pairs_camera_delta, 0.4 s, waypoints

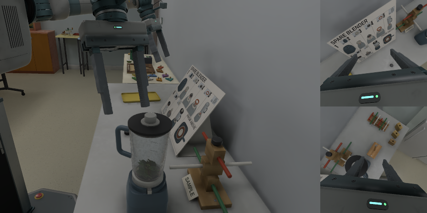R -69 -3 435, 16 98 7, -84 18 -51, 72. L 12 -229 957, 35 90 27, -30 38 -88, 128. Base. Camera 550, 6 -91 -42

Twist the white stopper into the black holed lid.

R: position x=-57 y=+24 z=-72 rotation rx=+0.0 ry=+0.0 rz=+0.1 grip=+28 | L: position x=+0 y=+0 z=+0 | base forward=+0 left=+0 turn_left=+0.0
